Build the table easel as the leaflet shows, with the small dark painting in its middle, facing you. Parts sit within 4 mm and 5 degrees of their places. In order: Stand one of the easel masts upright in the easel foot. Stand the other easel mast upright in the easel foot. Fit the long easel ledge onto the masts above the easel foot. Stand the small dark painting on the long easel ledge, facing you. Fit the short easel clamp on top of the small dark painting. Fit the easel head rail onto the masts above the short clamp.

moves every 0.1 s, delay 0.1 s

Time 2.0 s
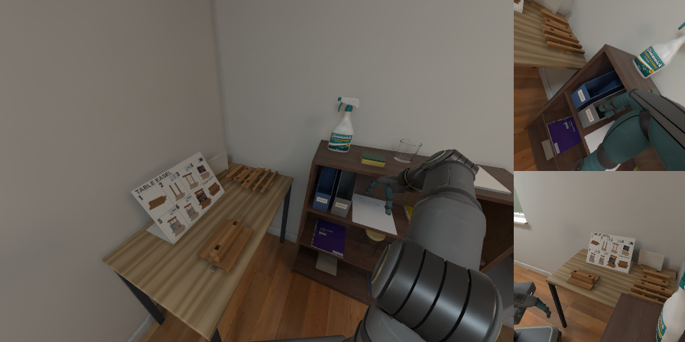C532 R599595355500600500495500600080t513490603i518589604m503590605e549555273

hold
B501499503
B505495509
B510489518
B516483528
B521478538
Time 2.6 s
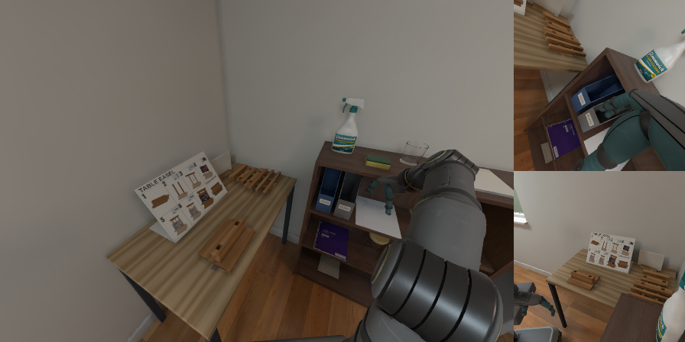C533 R597596355500600500493500600080t513490603i518589604m503590605e548556273

B526474546
B531470554
B535466561
B539463567
B542460573
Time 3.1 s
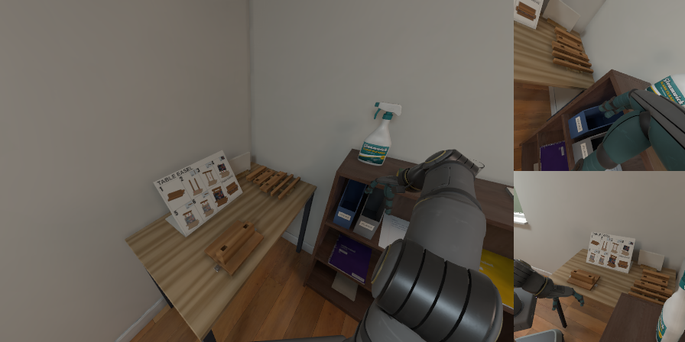C532 R597595357500600500491500600080t513490603i518589604m503590605e548555271

B545458577
B547456581
B548455583
B549454584
R500500501 B549454584
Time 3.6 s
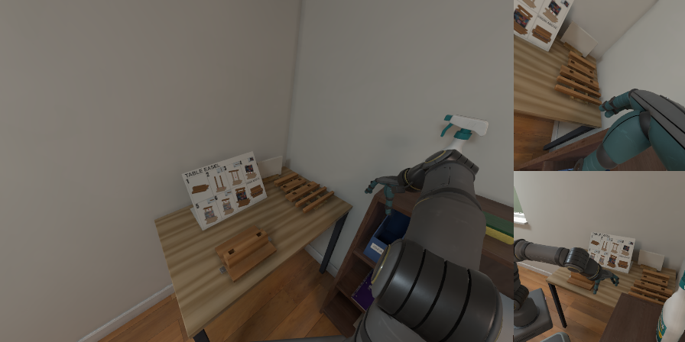C532 R598590358500600500492500600080t513490603i518589604m503590605e548550272

B548455583
B547457580
B545458577
B542460573
B539463568
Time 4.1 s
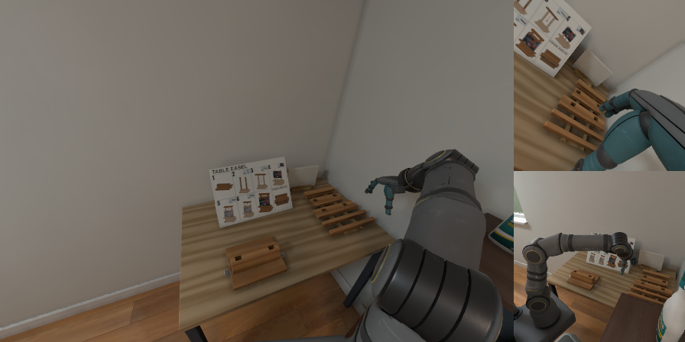C532 R599594357500600500492500600080t513490603i518589604m503590605e549554272

B535466561
B531470554
B526474546
B521479537
B515484528
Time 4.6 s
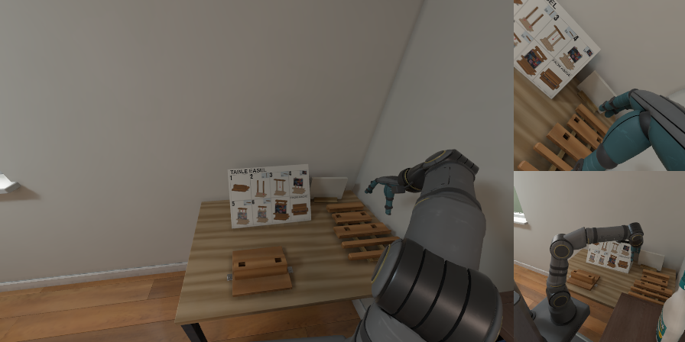C532 R598594358500600500494500600080t513490603i518589604m503590605e547554274

B510489519
B505495509
hold
hold
hold
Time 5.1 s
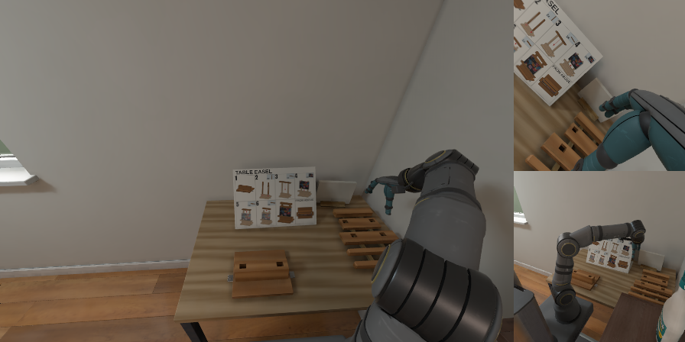C532 R598595355500600500494500600080t513490603i518589604m503590605e548555273

hold
hold
R504509497502500502500t500501500i500499500m500499500
R509519494505500505500t500506501i500494501m500493500
R516533489509500509500t500511501i500489501m500488500
R521543485512500512500t500515501i500486501m500488500
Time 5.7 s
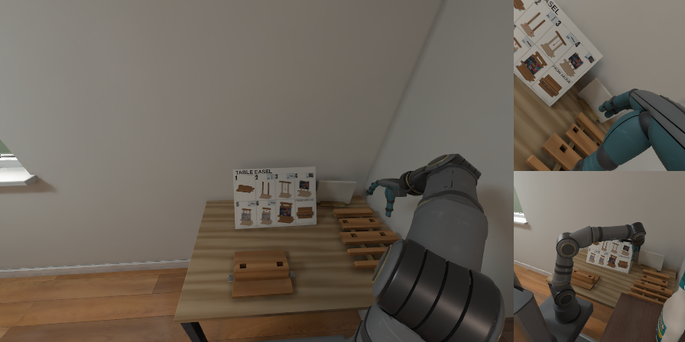C532 R599596355499600501494499600080t513491604i518588605m503589605e549555273

R525553483514500514500t500513500i500488500m500488500
R527558483513500515500t500511500i500489500m500488500
R528560486510500514500t500512500i500489500m500488500
R529561490505499513500t500506500i500495500m500493500
R530560494500498511500t500504500i500495500m500495500
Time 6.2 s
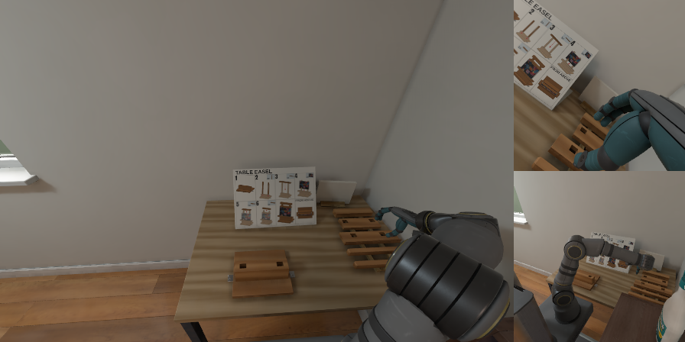C532 R609620348477595520496478598045t513510605i518568606m503568605e558558278

R531560497496498510500t500500499i500499500m500499500
R533559500492498508500t500507499i500494499m500497499
R533558502489498507500t500501500i500498500m500498500
R532552504487498505500t500505500i500496500m500498500
R528545505487498504500t501513498i500491498m500495499
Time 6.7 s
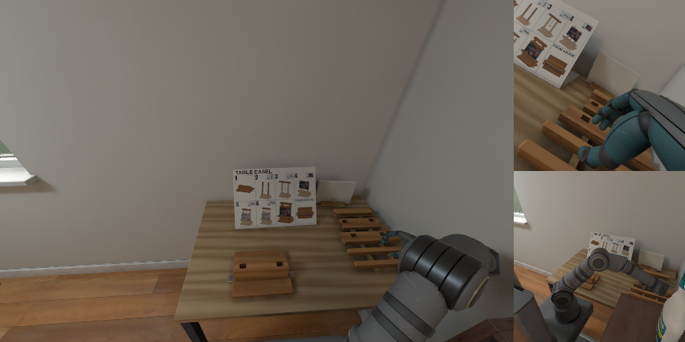C532 R623647346462592513496484599032t513517604i518561605m504563605e578576290

R522533505489499503500t500499500i500501500m500499500
R514523504492499502500m500501500
R508512502t499493501
hold
hold
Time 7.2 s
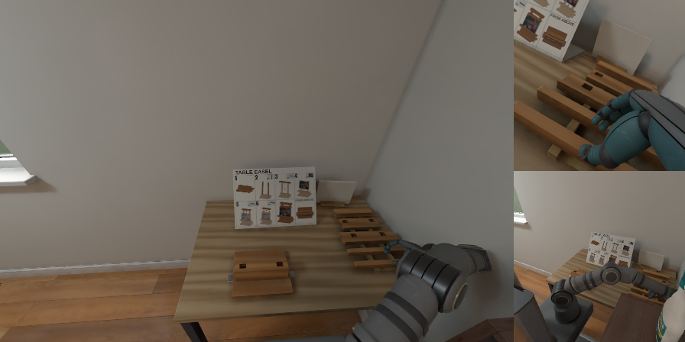C532 R632661347457590498494499600031t513517604i518561605m504562605e588594295

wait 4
R499499501
hold
hold
R500499500
hold
hold
R500506500
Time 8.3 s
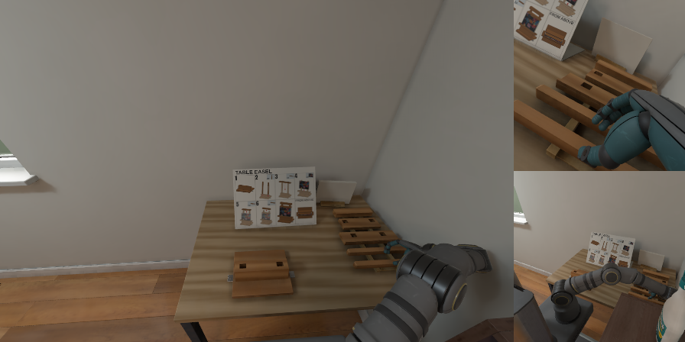C532 R632661347458591498494499600033t512516604i518562605m503562605e588594295

R500513500
R500520500
R499522500t500503500i500497500m500498500
R499519500499500500500t500506500i500495500m500496500
R500514500i500495500m500496500
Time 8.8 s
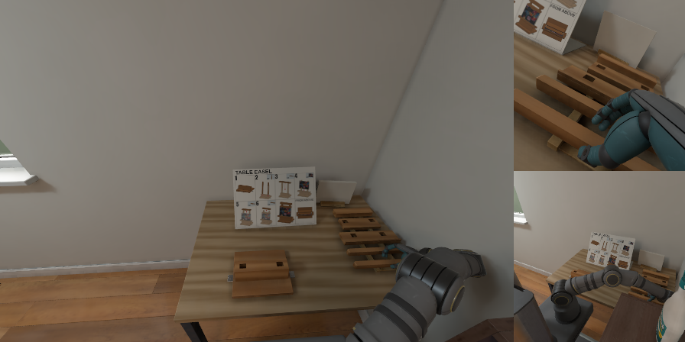C532 R632668347458591498494499600030t512518604i518560605m504561605e589597295

R500508500t500505500i500495500m500496500
Rt500504500i500495500m500496500
Rt500504500i500495500m500496500
Rt500504500i500494500m500496500
Rt500504500i500496500m500496500
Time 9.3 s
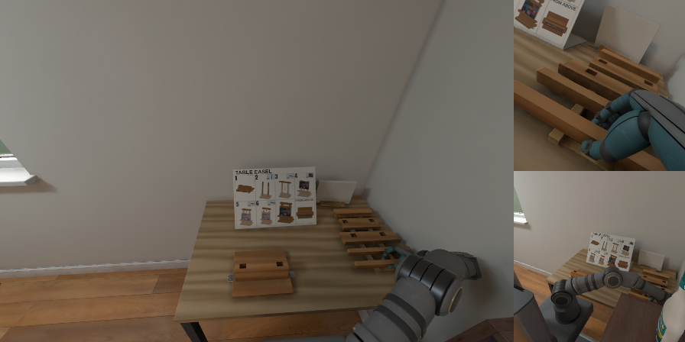C532 R632671347458591497494500600017t513524605i518553606m504555605e590599295

Rt500499500i500500499m500496500
Ri500500499m500495500
Rt500505499i500495499m500500499
Rt501511497i500492498m500500499
Rt501514496i499491498m500499499
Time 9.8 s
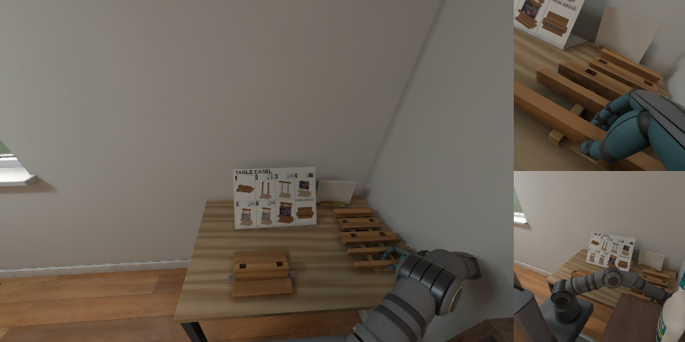C532 R632671347458591497494500600015t513524605i518551605m504552605e590599295

hold
R500498500
R499491500t501511497i500491497m500497499
R497482499500500498500
R488471495498499494500
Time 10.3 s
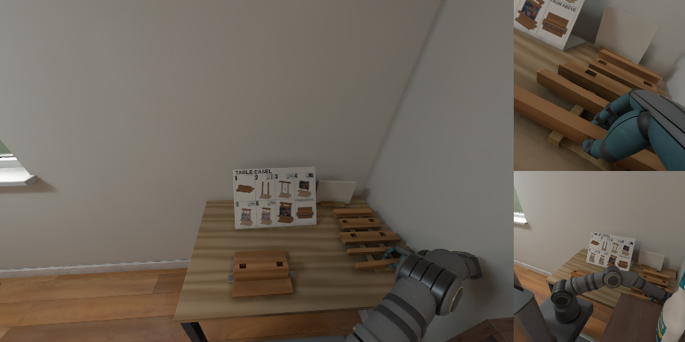C532 R632670347458591497494500600013t512526604i518551606m503553605e590598295

R477464489495499490500
R467458484493498486500e452436498
R461456481492497484500
R458455480492496483500
R456455480492496483500
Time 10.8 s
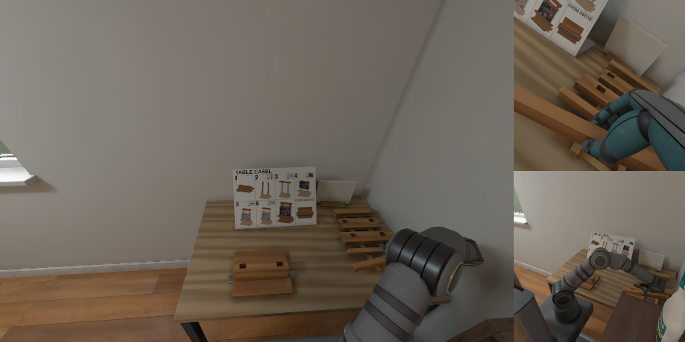C532 R621653341475596489493509599013t512526604i518551606m503553605e574576294

R455456482492496482500
R453458485492496481500
R452463490493496480500
R452467495495496479500
R452472501496495479500t503511497
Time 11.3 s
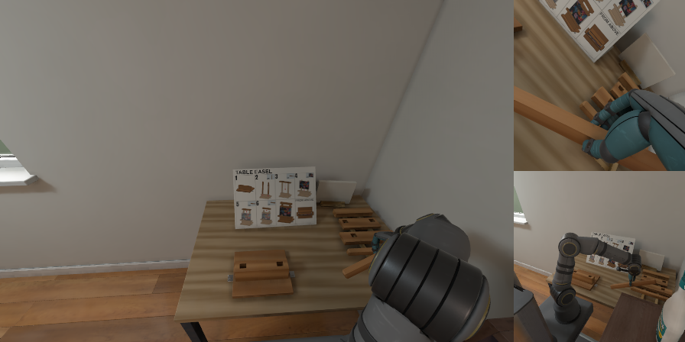C532 R601635333505597478492522597013t512526604i518551606m503553605e550555276

R452476506497494479500
R451480510499494479500
R450483511500495479500
R449485512501495479500
R448487512502495480500
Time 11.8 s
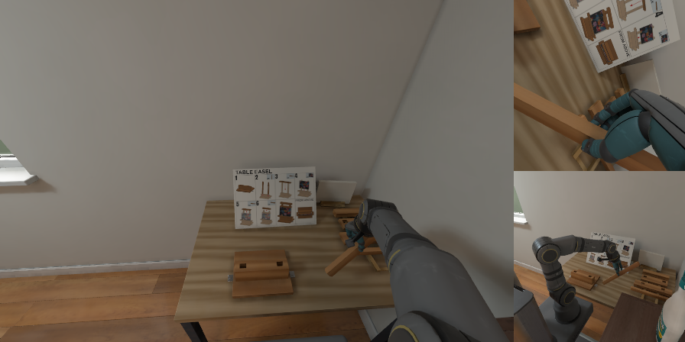C532 R580625336538590478492527596013t513525604i518551606m503552605e540553253

R446490511503495480500
R444492511503496480500
R442494510504496479500
R441495511505496480500
R439496510507496480500
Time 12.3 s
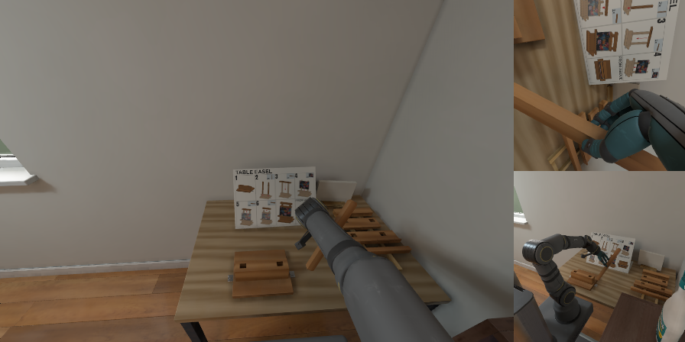C532 R556621341566573486493525597013t513525604i518551606m503552605e535554249

R439498510507497480500
R438499510507497480500
R440500510507497481500
R448506507506497484500
R460512504505497487500
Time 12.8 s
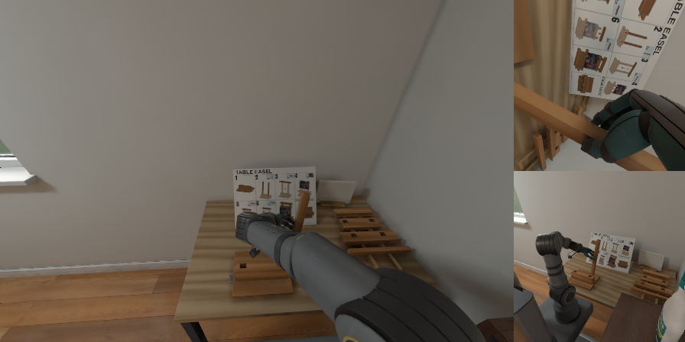C532 R530619345586551496495516599013t513525604i518551606m503552605e534553263

R476517501503498492500
R490516500
R498511499
hold
hold
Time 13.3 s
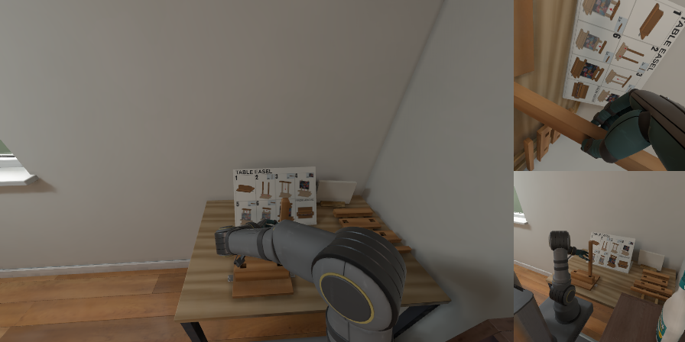C532 R521625345591542500494513599013t513525604i518551606m503552605e532556278

hold
Rt501511498i499490497
R501500501
hold
R501502500501499499500
R500502499
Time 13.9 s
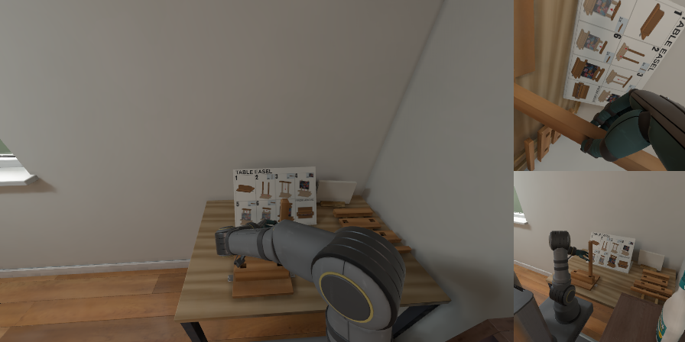C532 R521625345591542500494513599014t513525605i518551606m503552605e532556279

R500502499502498499500
R500502499502498500500
R500503499
R500504499501499500500
R500505500
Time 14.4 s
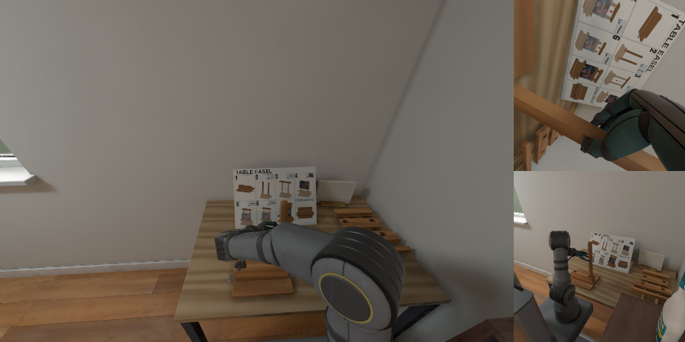C532 R521626345591542503492511599013t513525605i518551606m503552605e532556279

R501506500
R501507499
R501499500
hold
hold
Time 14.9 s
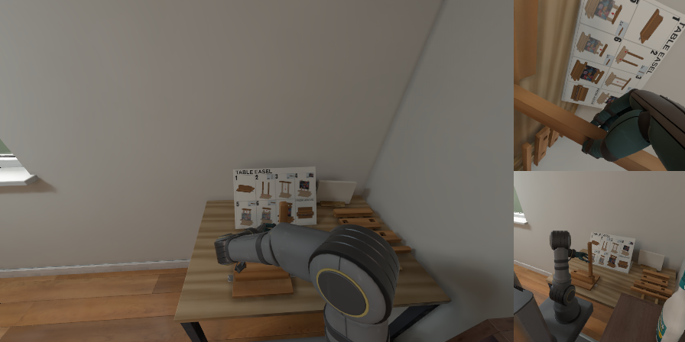C532 R521628345591541504491510599013t511525605i518551606m503552605e532556280

hold
hold
hold
R501496501
R500493501499501501500
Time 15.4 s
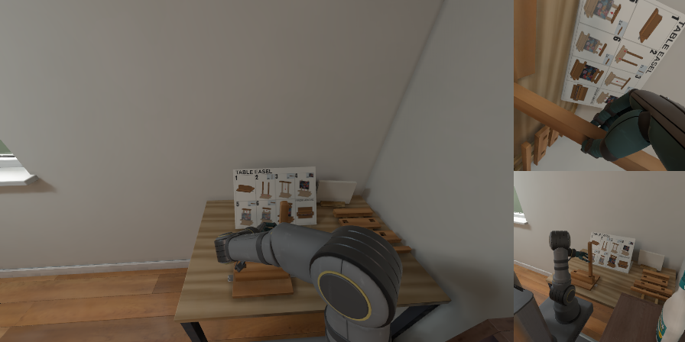C532 R521627345591541504491510599013t512525605i518551606m503552605e532556279

R500492501499502501500
R499493501499502501500
R500496501499502501500
hold
Rt502511496m500499499
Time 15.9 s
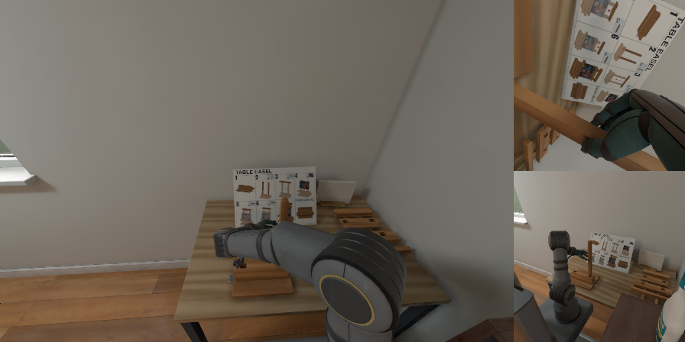C532 R520625345590543501494512599013t512525605i518551606m503552605e532556278

hold
hold
hold
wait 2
R501500500
hold
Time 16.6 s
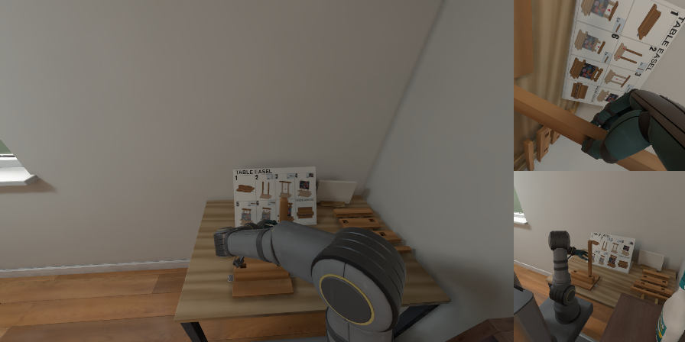C532 R520625345590543501494512599014t512525604i518551606m503552605e532556278

hold
R501501501501499500500
R502503500501498501500
R502505500502498501500
R502506499502498501500
R501507499
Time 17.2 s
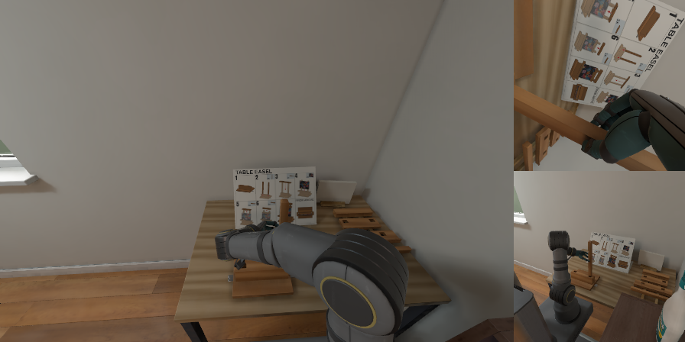C532 R521626345590543503492510599014t512525604i518551606m503552605e532555278

R500507499
R500506500
R501506500
R501506500
R501507499
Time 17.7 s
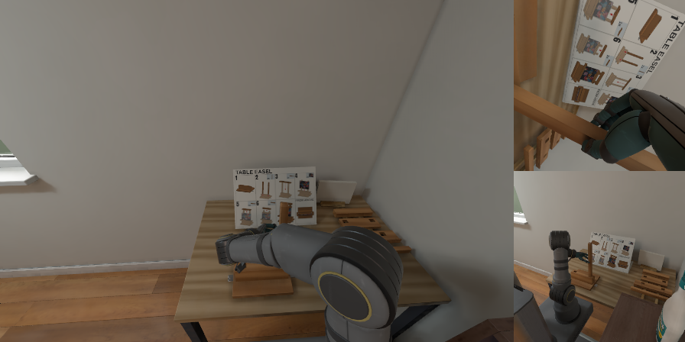C532 R521629345590543504491509599014t512525604i518551606m503552605e532556279

R501506499
R501504500
hold
hold
hold
R500509499
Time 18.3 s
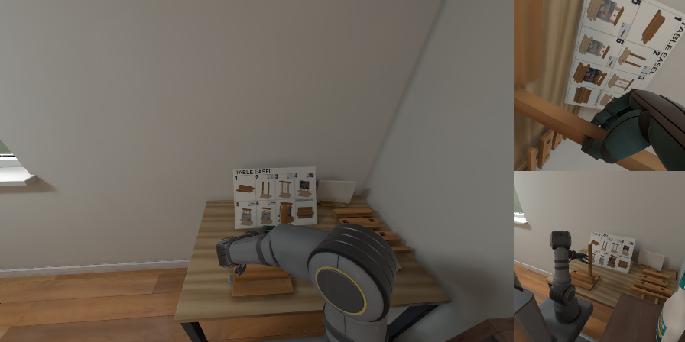C532 R521631344590544504491509599014t512525604i518551606m503552605e532556280

R500517497
R500521497
R501519497
R501514498
R501510499t502508498i499493497m500499500
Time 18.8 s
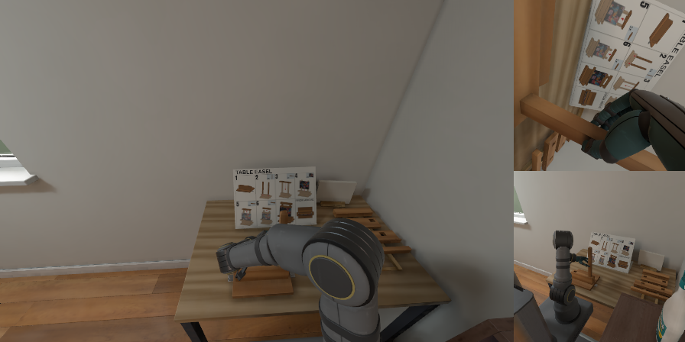C532 R521638343590543504491509599014t512525604i518551606m503552605e531558285

Rt501503499i500497499
Rt500499500i500501500m500501500
Rt500499500i500501500
Rt500498500i500502500m500503500
Rt500498500i500502500m500503500
Rt500495500i500507500m500506500
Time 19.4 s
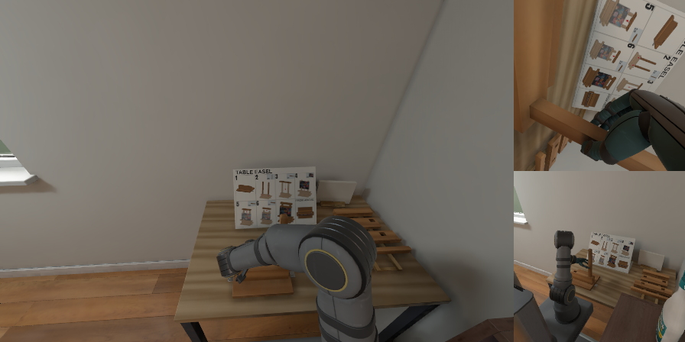C532 R521640343590544504491509599017t512523605i518553606m503554605e530559287

Rt500495500i500509499m500506500
Ri500507499
hold
R499499500t501499500i500501500
R491497500
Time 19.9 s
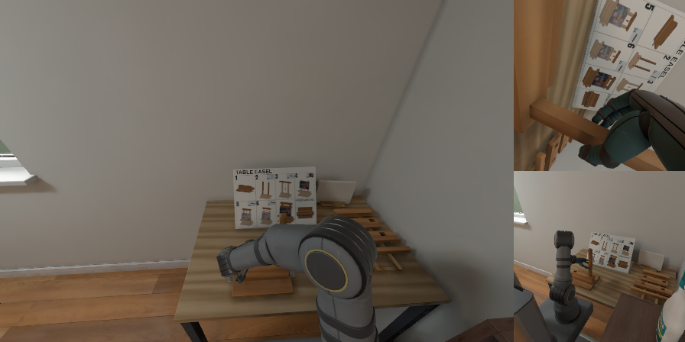C532 R521640343590544504491509599030t512518604i518561605m503561605e530559287

R482494499
R470490501500500501500
R466485506499500503500t500499500m500501500
R475476522498500509500
R492469537497501515500
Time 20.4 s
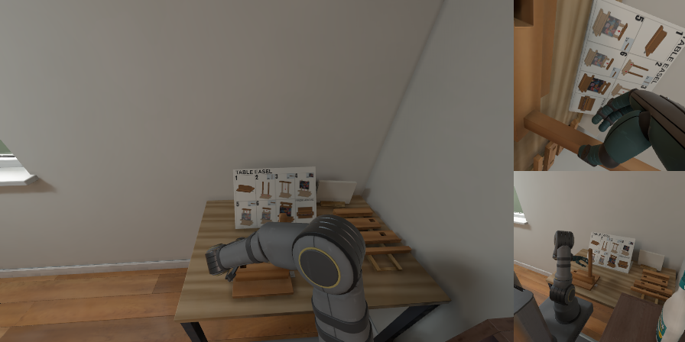C532 R512637343589545504491509599031t513517604i518562605m503561605e527561289

R508464549497501519500
R517464551497501520500
R525465548497501521500
R533468541497501522500
R545473528498502521500
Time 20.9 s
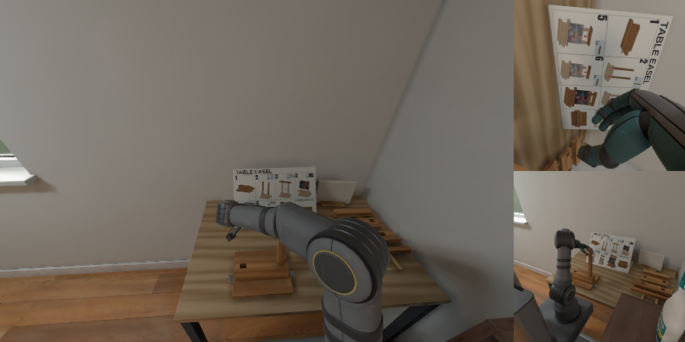C532 R513623362574567499490512599032t513517604i518562605m503562605e534558285

R556479515499502520500
R562487500500502517500
R564494491500502515500
R564500486500502513500
R564504485500502513500
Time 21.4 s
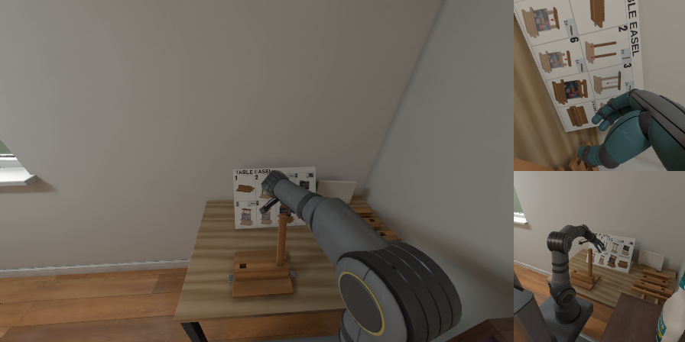C532 R535616368552585495489512599032t513517604i518562605m503562605e538554271

R563508486500502513500
R563512488500501513500
R562516490500501513500
R562519491501501513500
R561524493501502512500
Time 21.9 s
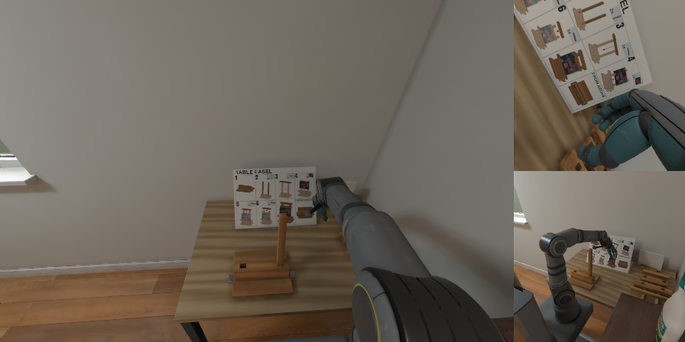C532 R560619363535593494490510599032t513517604i518562605m503562605e538553265

R560527495501502512500
R558531497501502512500
R556533498502501512500e539511523
R555534499502501511500
R555535500502501511500
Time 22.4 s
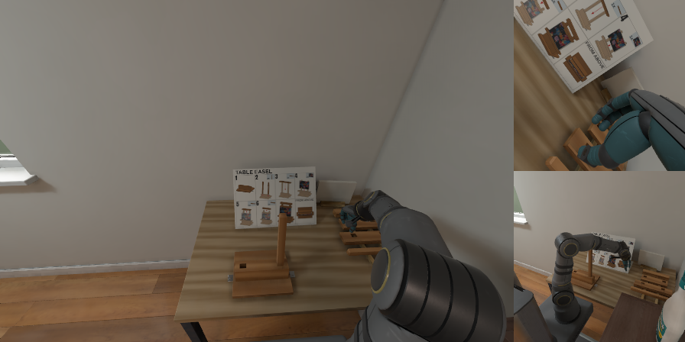C532 R589632360514599495491506599032t513517604i518562605m503562605e550555274

R554535500502502511500
R554536500502502511500
R554536499502502511500
R554536499502501511500
R549533499502501510500
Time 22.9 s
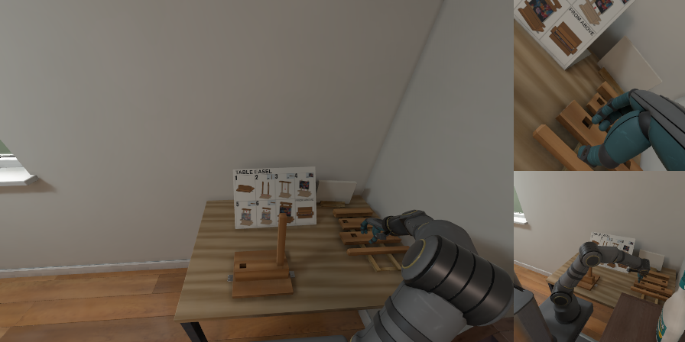C532 R610646360498600497493503600032t513517604i518562605m503562605e572567283

R542528499501501509500
R531521500501502506500
R521515500501501504500
R511508501
R504503500500500501500
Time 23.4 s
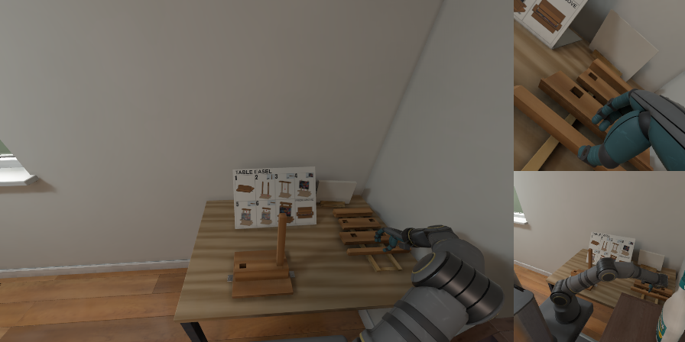C532 R630660360484599499494500600032t513517604i518562605m503562605e587584287

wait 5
R499499501
hold
hold
hold
R500506500
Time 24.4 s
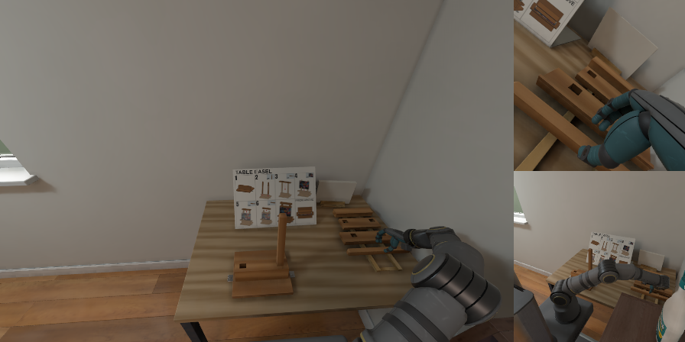C532 R631661360483598499494500600032t513517604i518562605m503562605e588585288

R500513500
R500521501
R499524501t500503500i500498500m500498500
R499521501t500505500i500496500m500496500
R499515500t500505500i500496500
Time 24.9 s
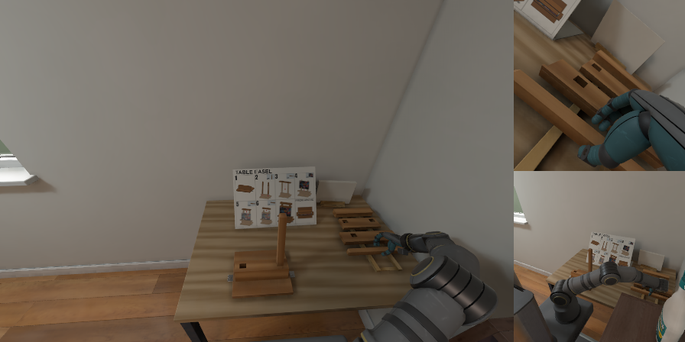C532 R631668360483598499494500600030t513518604i518561605m503561605e589588289

R500508500t500505500i500496500m500496500
Rt500504500i500496500m500496500
Rt500504500i500496500m500496500
Rt500504500i500496500m500496500
Rt500504500i500495500m500496500
